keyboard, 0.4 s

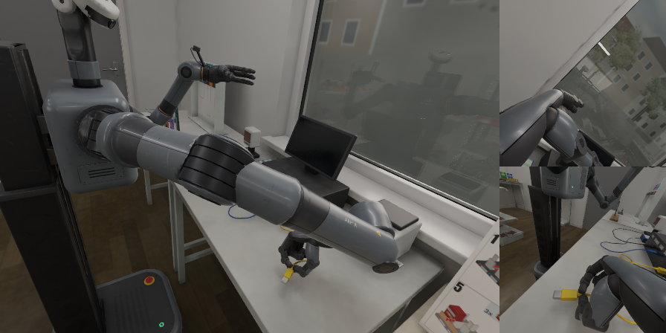R 144 476 421, -31 91 -28, -59 5 81, 0, tips 17 34 107, 24 50 109, 6 44 67, -13 41 59. L -17 105 995, 79 9 -61, -61 5 -79, 96, tips 17 13 122, 29 -106 123, 6 -107 125, -18 -107 121. Base. Camera 1316, 4 44 90, 100 -9 0

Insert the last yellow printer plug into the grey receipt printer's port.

R> d16 r10 w4 i2 q30 l1 thumb 0 1 -1 index 0 -1 -1 middle 0 0 1 ring 0 0 1
